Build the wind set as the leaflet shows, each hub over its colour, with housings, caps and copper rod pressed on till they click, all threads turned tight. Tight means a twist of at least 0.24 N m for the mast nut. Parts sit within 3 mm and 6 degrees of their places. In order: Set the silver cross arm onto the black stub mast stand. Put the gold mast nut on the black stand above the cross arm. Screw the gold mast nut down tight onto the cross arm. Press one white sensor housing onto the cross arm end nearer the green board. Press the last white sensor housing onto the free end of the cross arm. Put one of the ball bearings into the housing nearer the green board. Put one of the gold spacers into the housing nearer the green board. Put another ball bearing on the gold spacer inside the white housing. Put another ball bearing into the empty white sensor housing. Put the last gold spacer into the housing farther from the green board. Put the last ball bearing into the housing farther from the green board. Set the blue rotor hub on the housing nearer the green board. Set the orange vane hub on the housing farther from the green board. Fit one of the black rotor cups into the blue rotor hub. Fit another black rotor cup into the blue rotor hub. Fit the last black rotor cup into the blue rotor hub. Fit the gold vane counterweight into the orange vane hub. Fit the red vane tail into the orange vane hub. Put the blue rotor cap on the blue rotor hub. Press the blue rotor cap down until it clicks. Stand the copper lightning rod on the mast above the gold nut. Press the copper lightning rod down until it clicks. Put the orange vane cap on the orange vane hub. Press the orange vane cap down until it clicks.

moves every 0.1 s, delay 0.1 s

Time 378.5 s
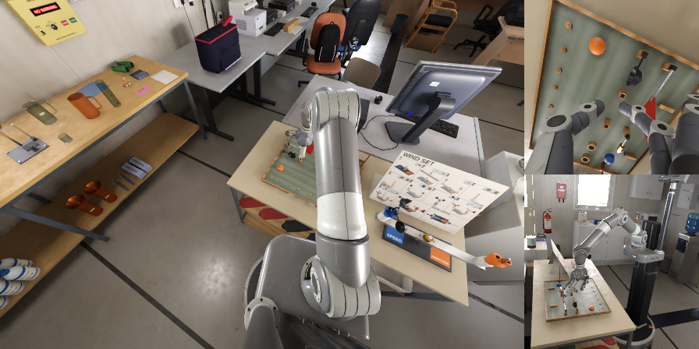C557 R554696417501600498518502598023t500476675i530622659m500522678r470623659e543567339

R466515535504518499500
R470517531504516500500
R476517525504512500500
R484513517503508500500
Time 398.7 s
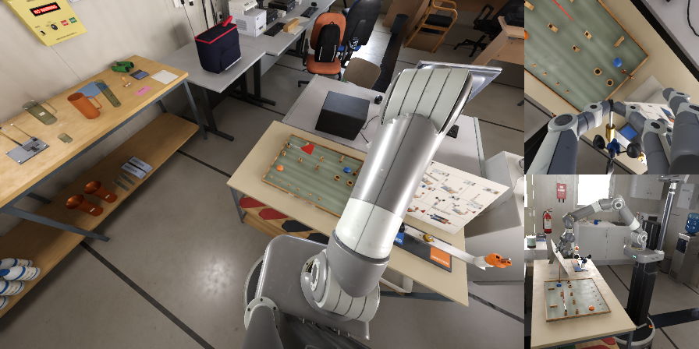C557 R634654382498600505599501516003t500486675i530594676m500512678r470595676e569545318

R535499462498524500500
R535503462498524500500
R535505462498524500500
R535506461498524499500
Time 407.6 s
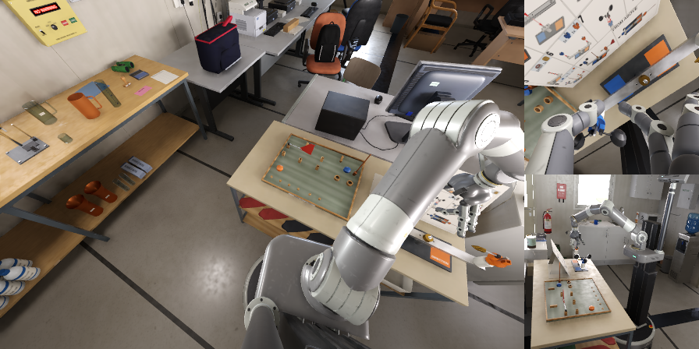C557 R679667327495600498535500406023t500476676i530622659m500522678r470625657e594559318

R461501537503481501500e474489506
R461500536503481501500e475490505
R461500536502481501500e477489503
R461501537502481501500
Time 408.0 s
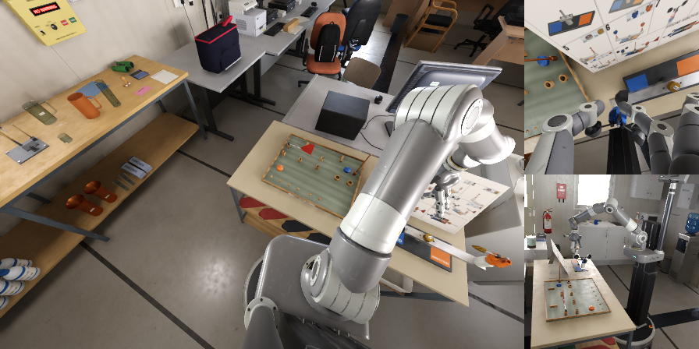C557 R662667343494600500561504421023t500476676i530622659m500522678r470625657e582553321

R461501537503482501500
R461501537503482501500
R461501537503481501500
R461500537503481501500
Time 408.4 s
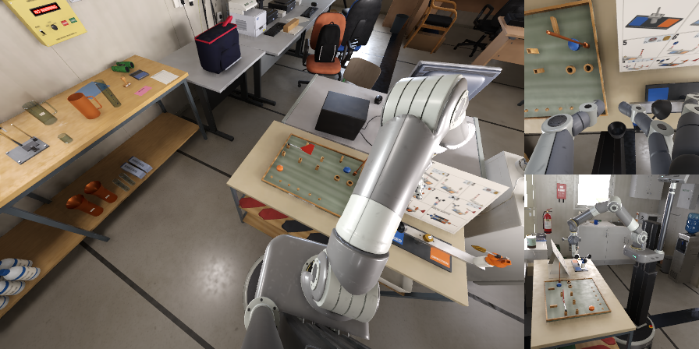C557 R644668359493600502581507442023t500476676i530622659m500522678r470625657e573550321

R461500537503481500500
R461501536503481500500
R461501537503481500500
R462500537503481500500
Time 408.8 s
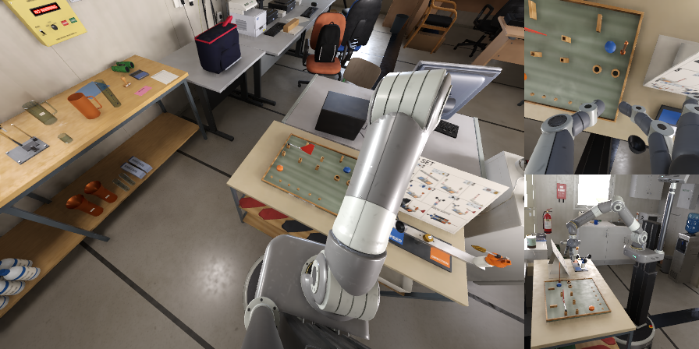C557 R627669376492600504595509469023t500476676i530622659m500522678r470625657e566548322

R461501536503482500500
R460501537503482500500
R461501537503481500500
R461501537504481500500
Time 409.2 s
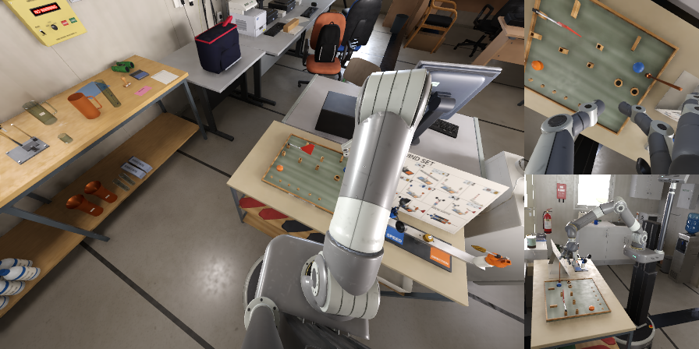C557 R609669392491599505600509497023t500476676i530622659m500522678r470625657e560549325

R462506535504482500500
R463513535503482499500
R464518535503482499500
R463519535504483500500
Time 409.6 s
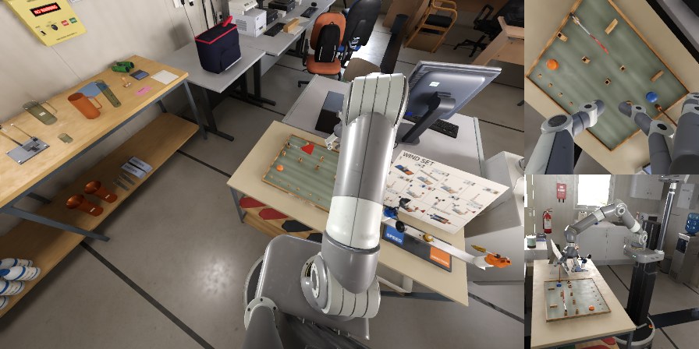C557 R593673408490599507596508526023t500476676i530622659m500522678r470625657e556553329

R464519534504483500500
R464519534504483499500
R464519534504483499500
R463519534504483499500
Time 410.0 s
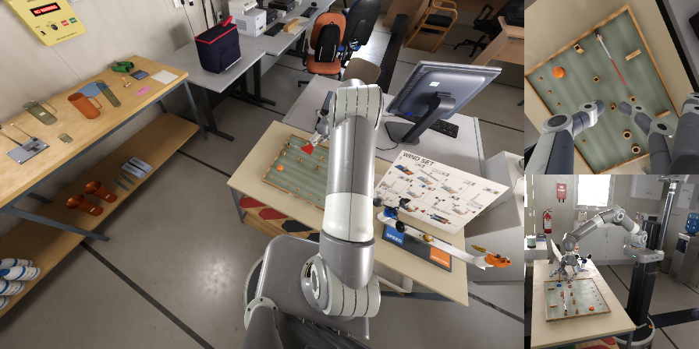C557 R576681423489599509586505551023t500476676i530622659m500522678r470625657e553563336

R464519534504482499500
R464519534504482499500
R465523534504484499500
R467527532504485498500
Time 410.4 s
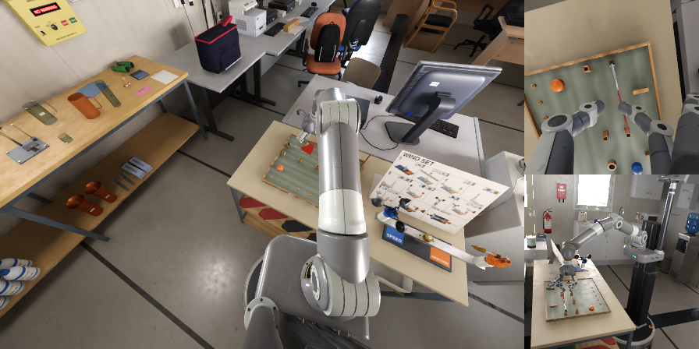C557 R560690438488599510569501573023t500476676i530622659m500522678r470625657e549576344

R471529528504486499500
R476529524504488499500
R483523517503492499500
R489514511502495500500
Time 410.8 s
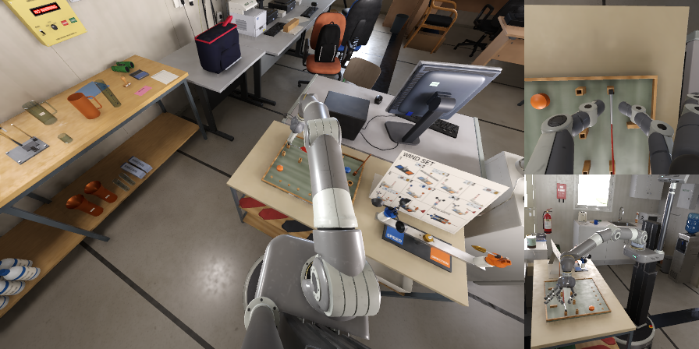C557 R547703450488599512553496585023t500476676i530622659m500522678r470625657e546596350

R495506506502497500500
R499503502
hold
hold
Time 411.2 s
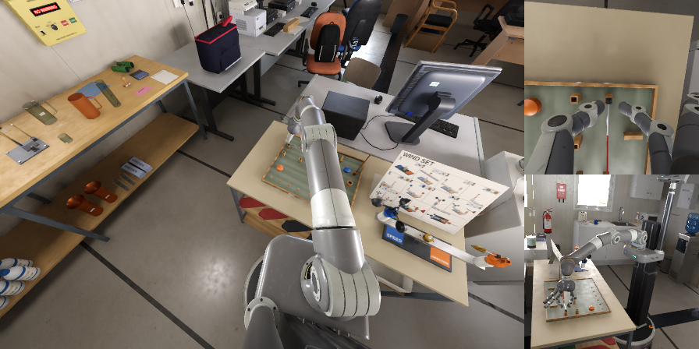C557 R545705452488598513549495587023t500476676i530622659m500522678r470625657e546603351

hold
hold
hold
R500503499
R500508498
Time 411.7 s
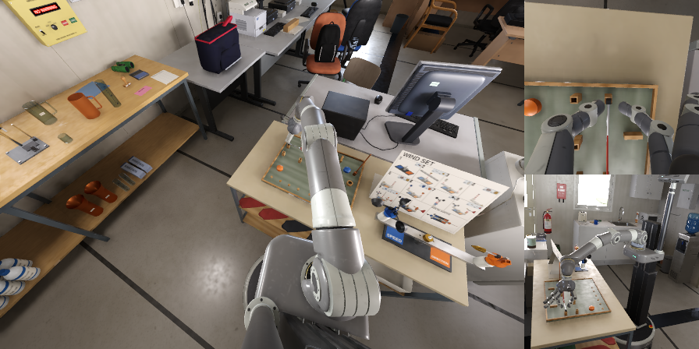C557 R545705452487598513549494587023t500476676i530622659m500522678r470625657e546603351

R499515498499500501500
R499518498
R500516499
R500510500
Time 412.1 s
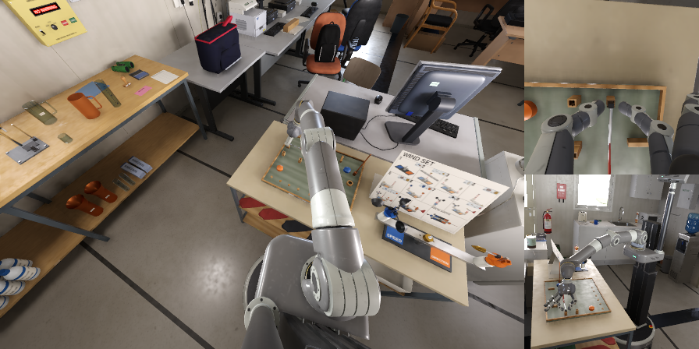C557 R545712451487598512549496587023t500476676i530622659m500522678r470625657e546607351

hold
R501501500
hold
R500500500
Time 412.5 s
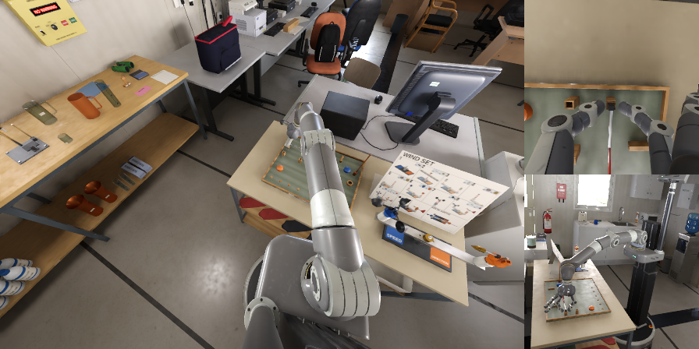C557 R545714451487598513550496587023t500476676i530622659m500522678r470625657e547609351

Rt500505500i500502498m500495500
Rm500494500
Rt500505500m500494500
Rt500505500i500503497m500494500
Rt500505500m500494500
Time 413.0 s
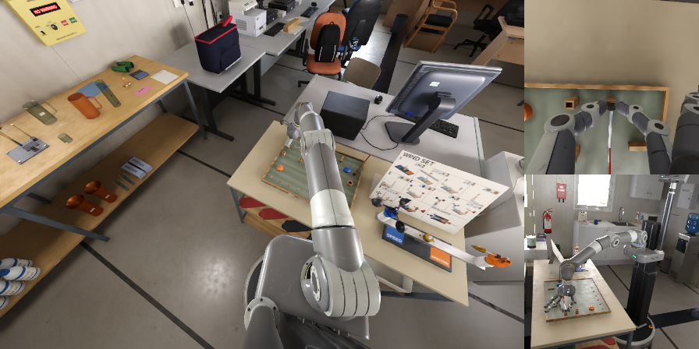C557 R545714451487598513550496587014t500480676i530621660m500517678r470625657e547609351

Rt500505500m500494500
Rt500501499m500498499
Rt500510495i500502498m500483492r500497503
Rt500520490i500499501m500469482r500493506
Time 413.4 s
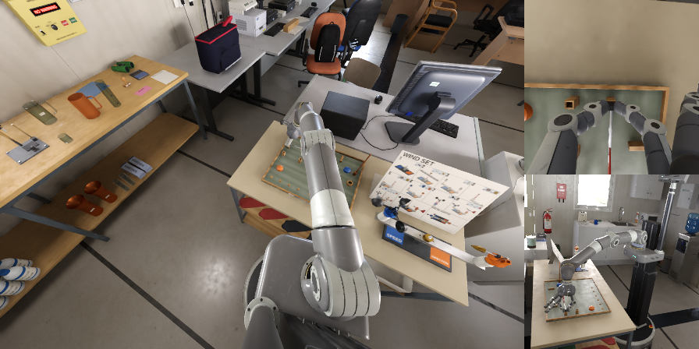C557 R545714451487598513549496587007t500483676i530621661m500513679r470625657e547609351

Rt500527485i500495504m500460474r500493506
Rt500526486i500493505m500461475r500492506
Ri500492506m500461476r500492506
Rt500525487i500492505r500492506
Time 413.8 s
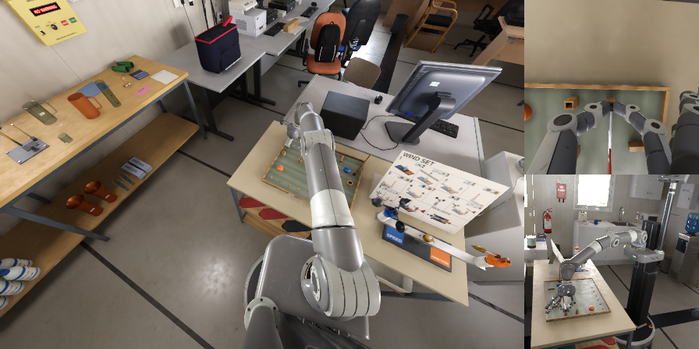C557 R545714451487598513550496587003t500485675i530614666m500512677r470616664e547609351

Ri500492505r500492505
Rr500492505
Ri500493504r500493504
Ri500493504r500492504
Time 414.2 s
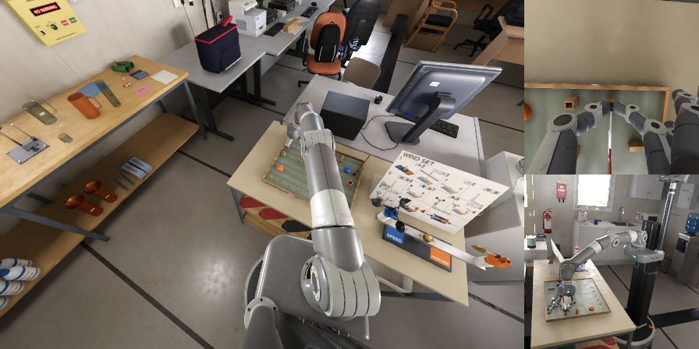C557 R545714451487598513550496587003t500485675i530606671m500512677r470606671e547609351

hold
R500498499i500496502r500494503
Rr500494503
hold
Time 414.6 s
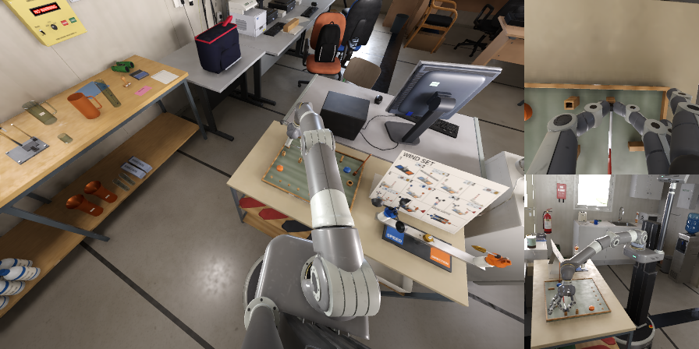C557 R545714451487598513550496587003t500485675i530599675m500512677r470599674e546609351

Ri500498501
hold
R501496500
R501490500
R501479498
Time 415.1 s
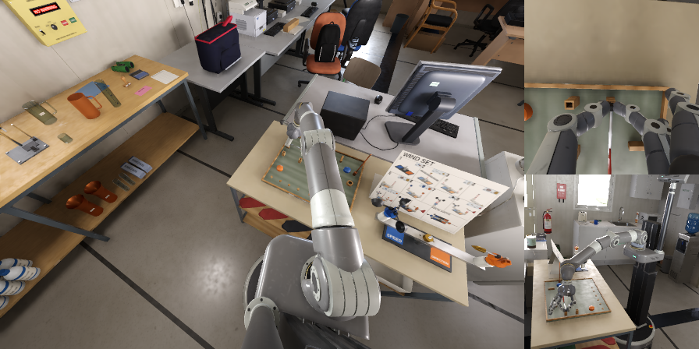C557 R545714451487598513549496587003t500485675i530597676m500512677r470595676e547609351

R503468495
R509465488
R518466477e499447487
R524469468e502444483
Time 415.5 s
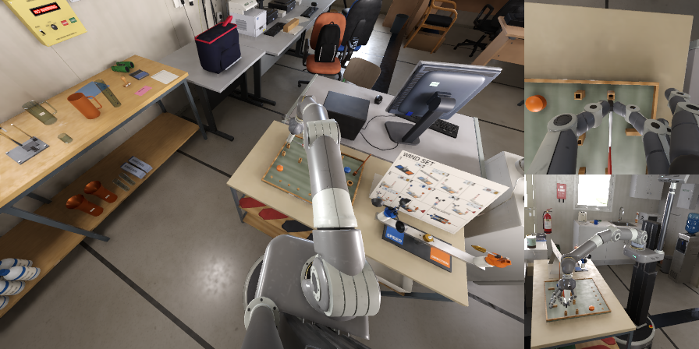C557 R547702449487598513550495587003t500485675i530597676m500512677r470595676e547595349

R527472464e508448481
R528475463e511454480
R529476463e512459479
R528476463e512462477
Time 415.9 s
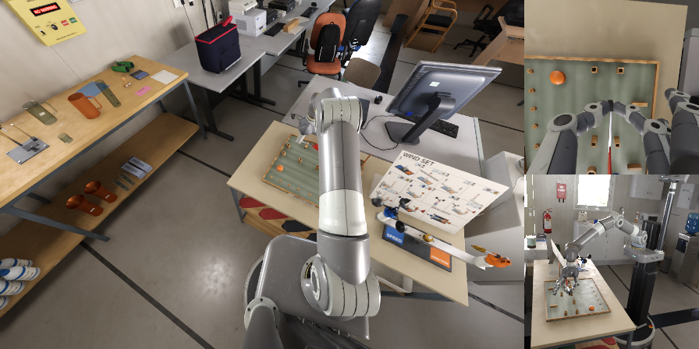C557 R558689434487598514550495587003t500485675i530597676m500512677r470595676e549571341

R528475463
R529475463
R530476463
R529476463
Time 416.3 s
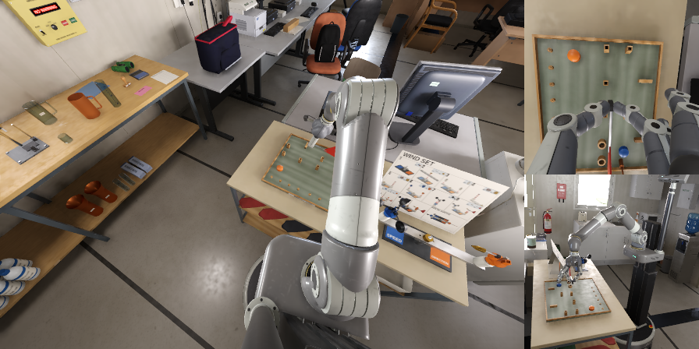C557 R571678418486598514550495587003t500485675i530597676m500512677r470595676e555555330

R528475463
R529475463
R529476463
R527477466
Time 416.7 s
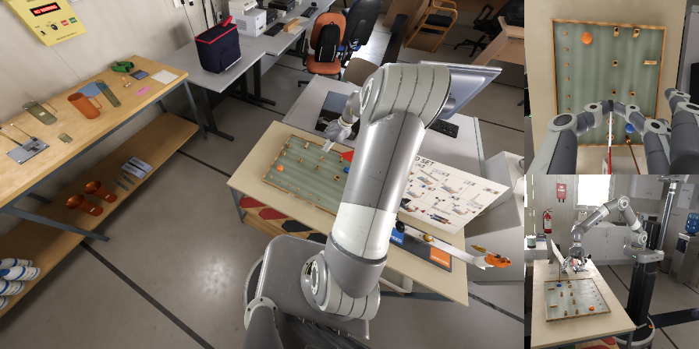C557 R583667401487598514550495587003t500485675i530597676m500512677r470595676e560542318

R524479470
R519484476
R513490484
R508495492
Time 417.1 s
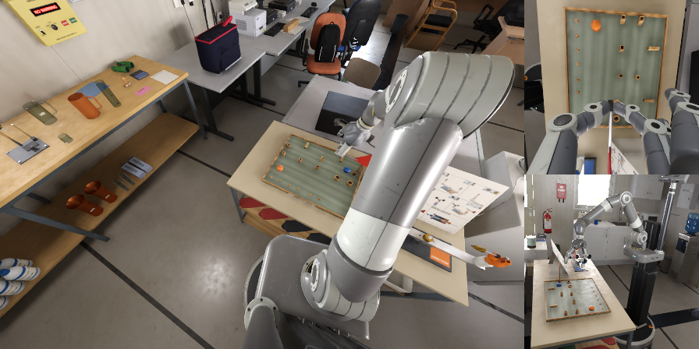C557 R593658388486598513550495587003t500485675i530597676m500512677r470595676e562535308

R503497498
hold
R500500500
hold
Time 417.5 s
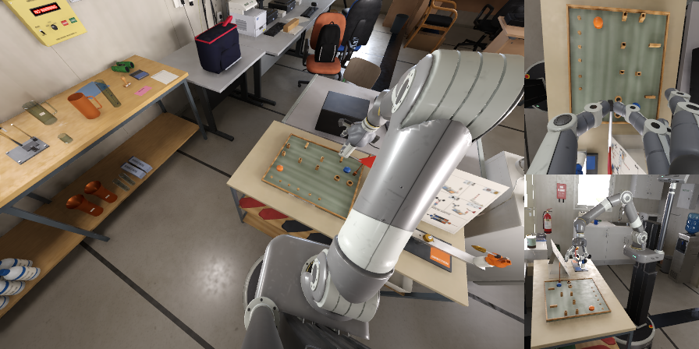C557 R595657386486598513550496587003t500485675i530597676m500512677r470595676e563534306

hold
hold
R500501500
hold
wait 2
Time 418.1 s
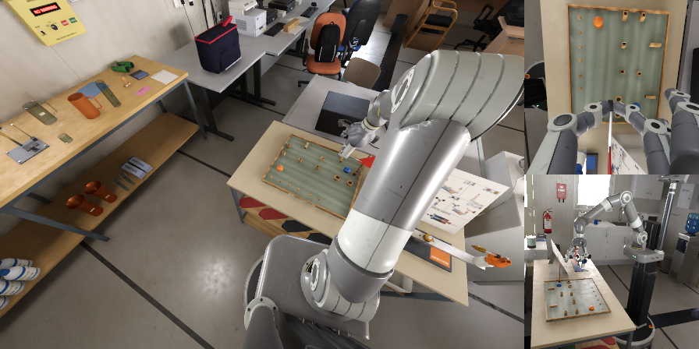C557 R595657386486598513549496587003t500485675i530597676m500512677r470595676e563534306

B497500496
B489500484
B477501466
R502498497 B467502450
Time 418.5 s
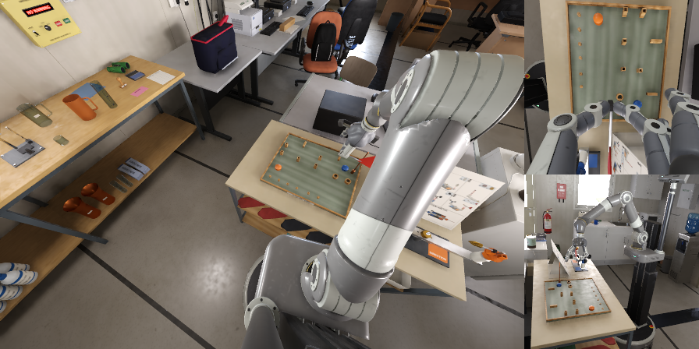C557 R595657385487598512549496587003t500485675i530597676m500512677r470595676e562534307

R502498497501501500500 B459502441
R501499499 B456502437
B456503436
B460502441
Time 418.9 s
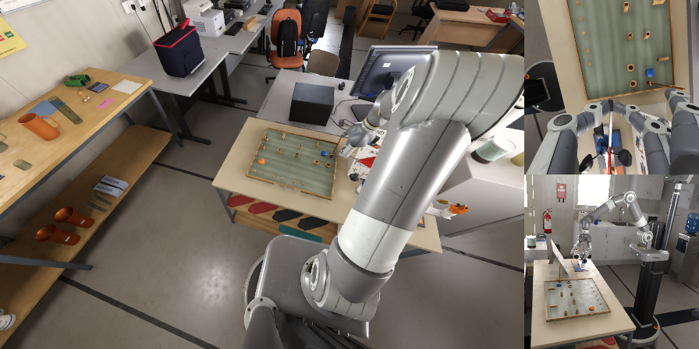C557 R596657386487598513550495586003t500485675i530597676m500512677r470595676e562534309

B467502454
B477501467
R498501502 B488500484
B501500492
